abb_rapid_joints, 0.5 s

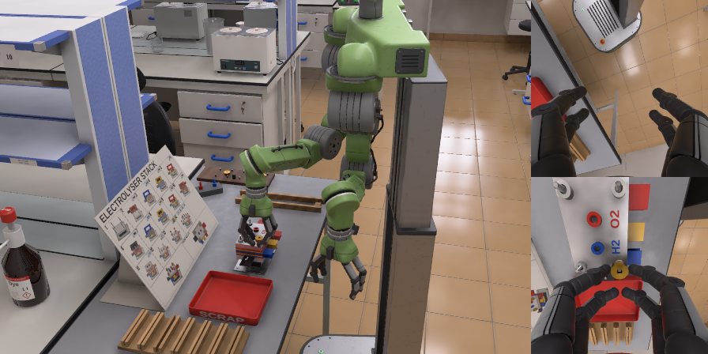R joints -52 -15 68 54 48 -129 -71, 341 146 120, 1 7 -100, -98 19 0, 23, tips 19 -19 146, 18 20 146, -18 10 143, -18 -9 143. L joints 78 -61 50 122 58 -146 -53, 113 348 131, 0 0 -100, -83 56 0, 93, tips 18 54 147, 18 -54 147, -18 -55 146, -18 55 147. Torso joints 820. Base. Camera 180 1517 1076, 8 -88 -48, -100 -8 -4
T_ROB_R: MoveAbsJ [-51.6,-15.3,67.6,53.9,48.2,-128.6,-70.8], vmax, fine, tool0;
T_ROB_R: g_MoveTo 23.1;
T_ROB_R: Set_thumb [19.1,-18.9,145.7];
T_ROB_R: Set_index [18.4,20.2,146.2];
T_ROB_R: Set_middle [-18.4,10.1,143.0];
T_ROB_R: Set_ring [-18.4,-8.8,142.9];
T_ROB_L: MoveAbsJ [77.7,-61.4,50.5,122.5,58.2,-145.6,-53.4], vmax, fine, tool0;
T_ROB_L: g_MoveTo 92.6;
T_ROB_L: Set_thumb [18.4,54.2,146.6];
T_ROB_L: Set_index [18.4,-54.4,146.7];
T_ROB_L: Set_middle [-18.4,-54.6,146.5];
T_ROB_L: Set_ring [-18.4,54.8,146.5];
Set_torso [820.1];
Set_base [0.0,0.0,0.0];

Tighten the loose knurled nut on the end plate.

T_ROB_R: MoveAbsJ [-51.8,-14.8,68.1,52.8,47.5,-128.0,-66.3], vmax, fine, tool0;
T_ROB_R: g_MoveTo 20.7;
T_ROB_R: Set_thumb [18.6,-18.7,145.6];
T_ROB_R: Set_index [18.4,19.7,146.0];
T_ROB_R: Set_middle [-18.4,11.0,145.0];
T_ROB_R: Set_ring [-18.4,-10.3,144.8];
T_ROB_L: g_MoveTo 92.9;
T_ROB_L: Set_thumb [18.4,54.1,146.6];
T_ROB_L: Set_index [18.4,-54.9,146.6];
T_ROB_L: Set_middle [-18.4,-55.1,146.4];
T_ROB_L: Set_ring [-18.4,55.5,146.4];
